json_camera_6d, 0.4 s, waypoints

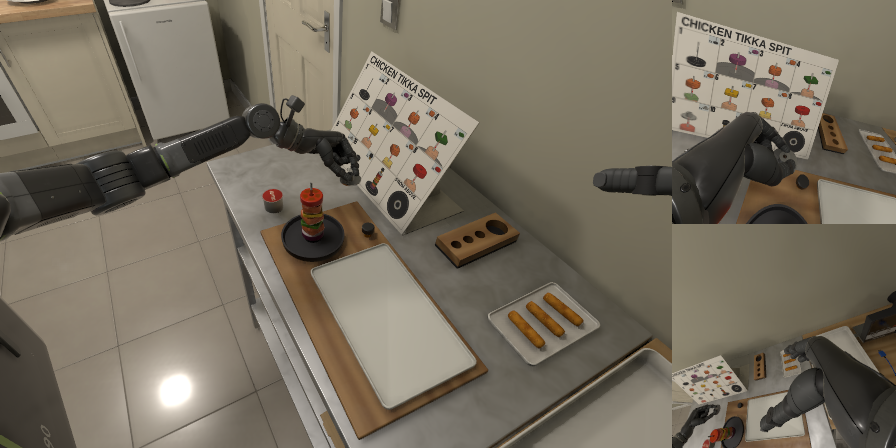R 236 -19 270, -27 -13 95, 95 14 29, 96, tips 15 -12 123, 21 106 124, 4 106 125, -13 107 122, -28 104 102. L 33 -112 870, 58 80 11, -63 53 -56, 4, tips 15 -33 124, 16 -58 125, 7 -45 66, -10 -42 58, -22 -41 53. Camera 675, 2 -72 -70
{"right": {"position": [0.236, -0.019, 0.270], "rotation": [0.177, -0.980, -0.089, 0.947, 0.145, 0.286], "gripper": 0.096, "thumb": [0.015, -0.012, 0.123], "index": [0.021, 0.106, 0.124], "middle": [0.004, 0.106, 0.125], "ring": [-0.013, 0.107, 0.122], "little": [-0.028, 0.104, 0.102]}, "left": {"position": [0.033, -0.112, 0.870], "rotation": [0.511, -0.259, -0.820, -0.631, 0.535, -0.562], "gripper": 0.004, "thumb": [0.015, -0.033, 0.124], "index": [0.016, -0.058, 0.125], "middle": [0.007, -0.045, 0.066], "ring": [-0.010, -0.042, 0.058], "little": [-0.022, -0.041, 0.053]}}

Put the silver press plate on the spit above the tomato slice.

{"right": {"position": [0.236, -0.019, 0.271], "rotation": [0.177, -0.980, -0.088, 0.948, 0.146, 0.284], "gripper": 0.096, "thumb": [0.015, -0.012, 0.123], "index": [0.021, 0.106, 0.124], "middle": [0.004, 0.106, 0.125], "ring": [-0.013, 0.107, 0.122], "little": [-0.028, 0.104, 0.102]}, "left": {"position": [-0.018, -0.129, 0.793], "rotation": [0.428, -0.206, -0.880, -0.758, 0.449, -0.473], "gripper": 0.000, "thumb": [0.016, -0.043, 0.121], "index": [0.017, -0.048, 0.122], "middle": [0.007, -0.045, 0.063], "ring": [-0.010, -0.043, 0.056], "little": [-0.022, -0.042, 0.051]}}
